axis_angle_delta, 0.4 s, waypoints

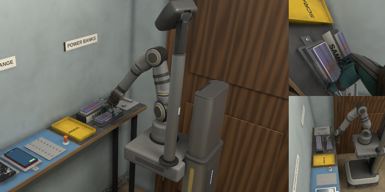R 447 -31 34, -1 -33 -94, 100 -1 -1, 39, tips 13 5 104, 13 75 105, 5 37 60. Base. Camera -626 1266 953, 49 -76 -43, -83 -56 5

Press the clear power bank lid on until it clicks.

position: 0.1 0.0 0.9; rotation: 0.68 -0.14 -0.72 0.3; gripper: 3.7; thumb: 0.0 0.1 0.0; index: 0.0 -0.2 0.0; middle: 0.0 0.0 0.2
base: 0.0 0.0 0.0
